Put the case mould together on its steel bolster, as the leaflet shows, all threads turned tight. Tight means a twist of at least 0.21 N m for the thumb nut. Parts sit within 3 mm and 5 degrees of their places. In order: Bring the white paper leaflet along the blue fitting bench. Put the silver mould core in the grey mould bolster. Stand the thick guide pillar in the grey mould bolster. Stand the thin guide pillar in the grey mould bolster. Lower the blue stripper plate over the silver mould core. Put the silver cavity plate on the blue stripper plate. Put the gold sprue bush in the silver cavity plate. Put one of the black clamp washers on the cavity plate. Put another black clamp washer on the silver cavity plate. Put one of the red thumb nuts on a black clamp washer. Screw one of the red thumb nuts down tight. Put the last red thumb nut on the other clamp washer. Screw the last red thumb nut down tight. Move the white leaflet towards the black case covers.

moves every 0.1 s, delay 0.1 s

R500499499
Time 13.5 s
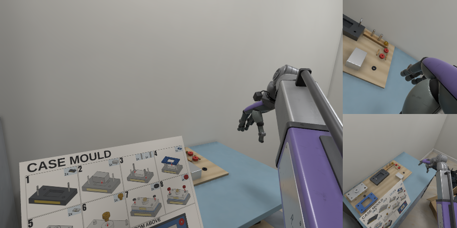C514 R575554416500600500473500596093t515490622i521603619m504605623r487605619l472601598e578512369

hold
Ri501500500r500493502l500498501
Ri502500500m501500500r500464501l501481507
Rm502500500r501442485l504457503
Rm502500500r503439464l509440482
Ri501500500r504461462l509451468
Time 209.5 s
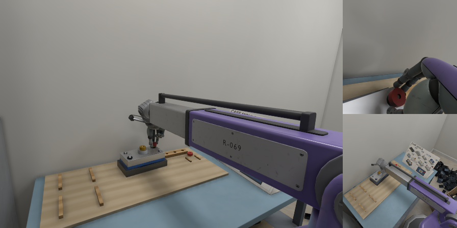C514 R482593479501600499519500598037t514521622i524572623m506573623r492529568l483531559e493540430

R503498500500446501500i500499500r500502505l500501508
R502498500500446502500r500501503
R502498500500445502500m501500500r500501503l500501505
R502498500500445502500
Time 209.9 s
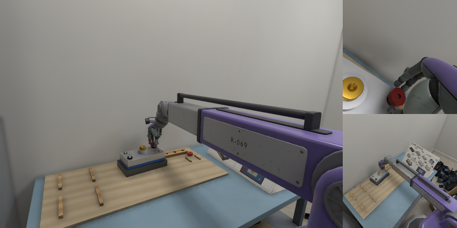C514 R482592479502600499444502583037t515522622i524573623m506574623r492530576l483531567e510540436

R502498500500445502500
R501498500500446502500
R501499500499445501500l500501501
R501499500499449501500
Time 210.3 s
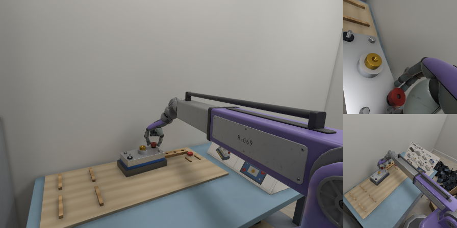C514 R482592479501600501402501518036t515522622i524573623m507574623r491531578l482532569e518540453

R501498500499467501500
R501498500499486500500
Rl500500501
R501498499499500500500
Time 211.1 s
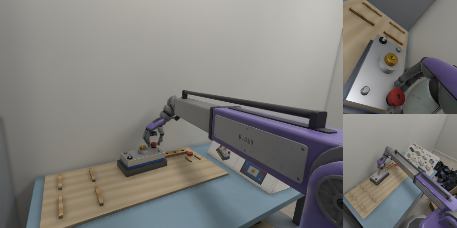C514 R482592479500600500405500470035t515523622i524573623m507573623r491531578l482532570e515540467

R501499499500504500500t500505500i500495500m500495500
R501499499500504500500t500499500i500495500m500495500
R501499499500503500500i500495500m500495500
R501499499500506501500t501506498i499498499m500498499
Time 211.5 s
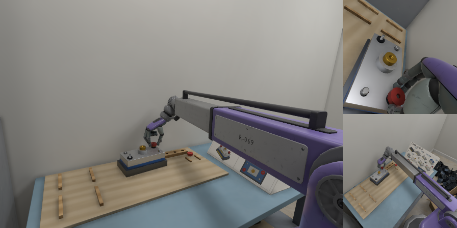C514 R482592479500600500403500475027t515526623i524567623m507568623r491531578l482532570e516540466

R501499499500510501500t501515496i499495499m499495498r500499497l501500498
R502499500500522500500t502522493i498492498m499491496r500499496l501499496
R501499500500540499500t503522493i498490498m499489496r500499496l502499496
R500499499501552500500i498488497m499488496r500499496l502499496
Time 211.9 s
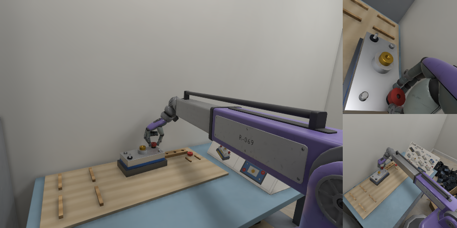C514 R482592479500600499400500492024t515528622i524566623m506567623r492530576l482532568e517541462

R501499499501556500500t502521493r500499496l502500496
R501499499501557500500i499489497r500499496l501499496
R501499499501556500500r500499496l501499496
R501499499501556500500r500499496l500499496
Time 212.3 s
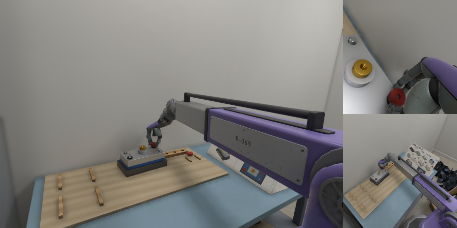C514 R482592479500600499424501565023t515528622i524565623m506566623r492529572l484531563e515540441

R501499499501557499500
R501499500501557499500r500499496
R501499500501557499500r500500496l500501499
R501499500500557499500
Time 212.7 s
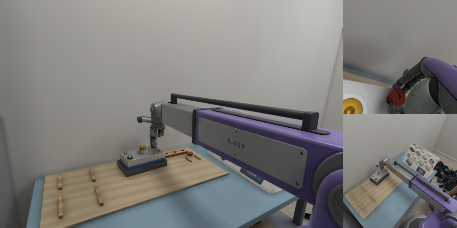C514 R482593479499600499495501600023t514528622i524565623m506566623r492528568l483530559e500540430

R501499500500557498500
R501498500500546498500t502521492r500500497l500501499
R501498499500523498500
R502498499499507499500
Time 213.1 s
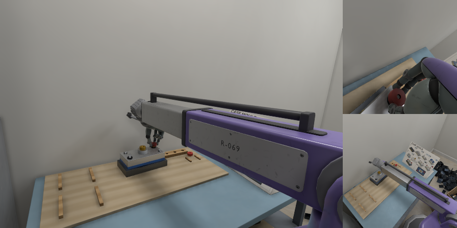C514 R482592480499600501565500576023t514528622i524565623m505566623r492528566l483531557e481541435

hold
hold
R502498499500498500500t502516495i499493499m500491497
R501498499500497500500t501506499i499498500m500497499
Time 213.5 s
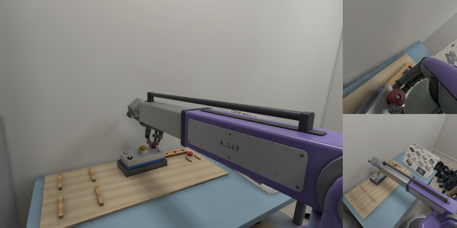C514 R482592480500600500570500572023t514528622i524565623m506566623r492528564l483531556e479540436

R501499499500495500500t500499500i500500499m500501500r500500501
R501499499500492500500i500500499r500500501
R501499499500484500500t500499500i500500499m500501500r500500499
R501499500500475500500i500501500m500501500r500500499
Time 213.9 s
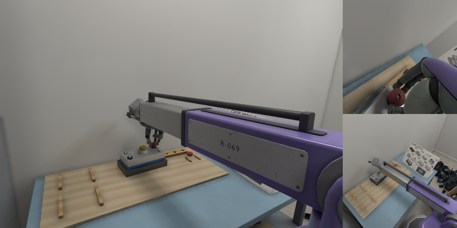C514 R482592479500600500564500577026t514526622i524566622m506568623r492528565l483531556e481541435

R502499499500462500500t499497500i500503501m500503500r500501500
R502499499500452501500t499495499i500506500m500505499r500500503l500499504
R502498499500446501500t500496499i500505500r500501506l500500508
R502498499501446501500t501498500r500500506l500500506
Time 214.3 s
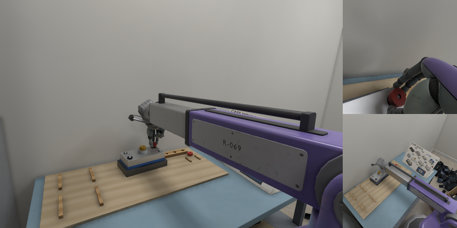C514 R482593479501600499518501598032t514523622i524570623m506571623r492529566l483531557e493540430

R502498499501445501500t501500500m501501500r499502508l500501508
R503499500500445501500t501501500r499502506l499501505
R502499501500445502500r499502505l499501504
R502498500500446502500l500501502
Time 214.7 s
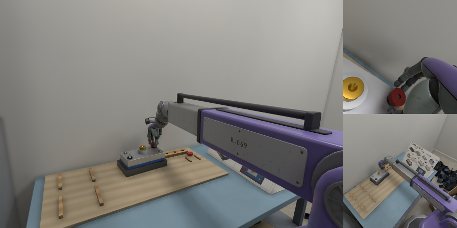C514 R482593479502600500443501582037t515521622i524573623m506573623r492530575l482531566e510540435

R502498500499445502500l500501504
R501498500499445501500
R501498500499445501500l500500502
R501498500499449501500
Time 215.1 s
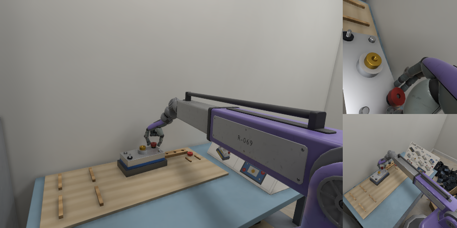C514 R482593479501600501402501518037t515522622i524573623m507574623r491531578l482532570e518540454

R501498500499467501500
hold
hold
R501499499499500500500
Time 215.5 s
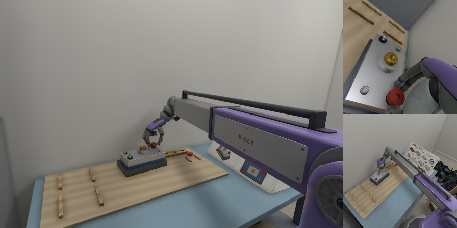C514 R482592479500600501405500470037t515522622i524573623m507574623r491531578l482532570e515540467

hold
Rt500503500i499499500m500497500
R501499499500502500500t500505500i499497500m500495500
R501499499500503500500
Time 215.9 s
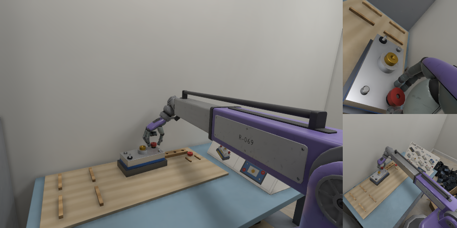C514 R482592479500600500405500470036t515522622i524573623m507573623r491531578l482532570e515541467

R501499499500504500500t500504500i500497500m500495500
R501498500500504500500t500499500i500497500m500496500
R501498499500504500500m500495500
R501499499500506500500i500497500m499500500
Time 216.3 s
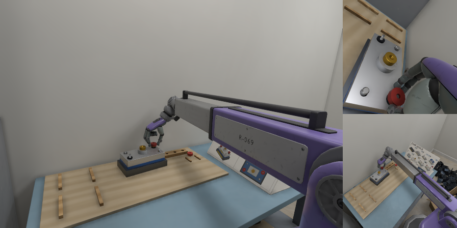C514 R482592479500600500403500475028t515525622i523569623m507568623r491531578l482532570e516541466

R501499499500510500500i500497500m500501500
R501499500501522500500i500497500
R501499499501539500500t501504499i500501500m500497499
R501499499500552500500t501511497i499497499m500493498r500499497l501500498
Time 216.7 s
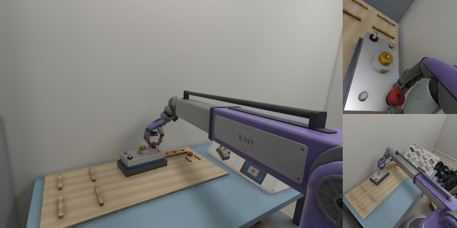C514 R482592480501600500400501492028t515524622i524567623m506568623r491531578l482532570e517541461

R502499499501556500500t502518494i499493498m499490496r500499496l501499496
R502499499501557500500t502520494i499490498m499488496l502499496
R501498499501557500500r500499496l502500496
R501498499501557500500m500488496r500499496l502500496
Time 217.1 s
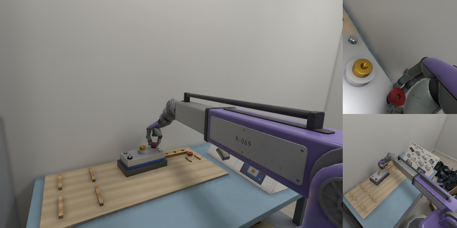C514 R482593479501600498423501564024t515528621i524566622m506567623r491530575l482531566e515540442

R501499499502557500500r500499496l501499496
R501499499501557499500r500499496l500499496
R501499500501557499500r500499496l500499496
R501499500501558499500r500499496
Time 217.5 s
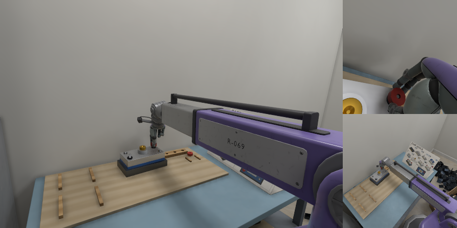C514 R482593479499600499495501600023t515528621i524566623m506567623r491529571l484531561e500540430

R501499500500558498500r500499496l500500498
R501498500500545498500r500500496l500501498
R500498499500523498500
R501498499500507499500
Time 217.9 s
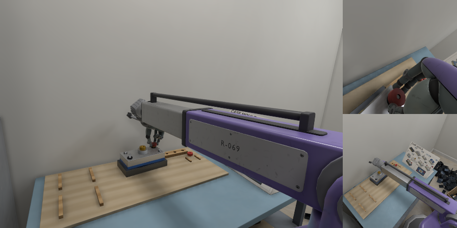C514 R482593480499600500565500576024t514528621i524565623m506567623r492528567l483531557e481541435

Rr500500497
Rt502512497i499495499m500491497r500500497
Rt501509497i499496499m500493497r500500498
R501498499500498500500t500503499i500499500m500498499r500501500
R501499499500497500500t500500499i500499500m499500500r500500501
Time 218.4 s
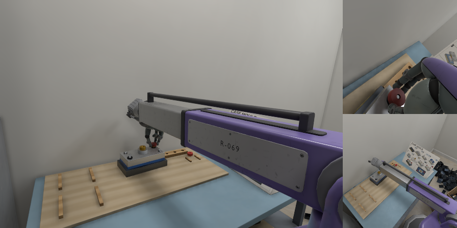C514 R482593480500600500570500572024t514527622i524566623m507567623r492528565l483531556e479541436

R501499499500495500500t500499500i500501500m500501500
R501498500500492500500
R501498499500484500500t500499500i500501500m500501500
R502499499500475501500t500497500i500503500m500503500
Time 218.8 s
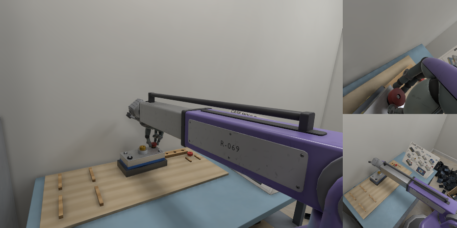C514 R482593480500600500564500577028t514526621i524567623m506569623r492529566l483531556e481541435

R502499499500462501500t500496500i500504500m500504500
R502499499500452500500t500497500m500504500r500500502l500500502
R502499499500447500500i500502500r500501505
R502499499500446501500i500502500r500501506l499500508
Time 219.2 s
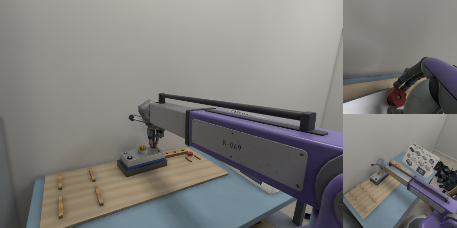C514 R482593479501600499518501598034t514523621i524571623m506573623r492528567l483531557e493541430

R503498499500445502500r500502508l500500510
R503498500500446502500m500500499r500502507l499501509
R502498500500446502500r500501503l500500505
R501498500500445502500t501500501r499501502l500501502
